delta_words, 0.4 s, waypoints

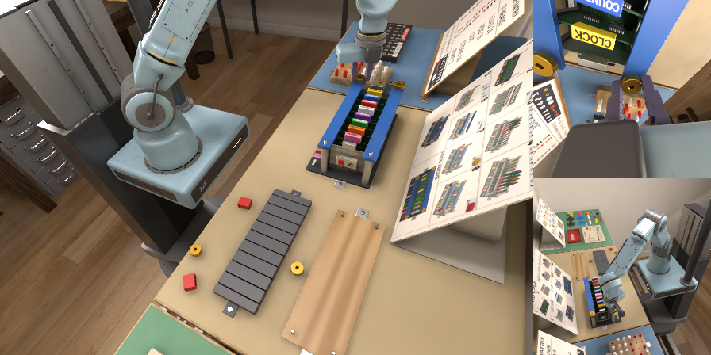R 210 456 715, 0 100 -1, -100 0 -2, 24. Base. Camera 567, -9 76 65, 99 11 0

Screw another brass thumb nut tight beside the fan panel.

R left 5 up 2 near 10 cw 54 tipright 1 close 24 B500500500
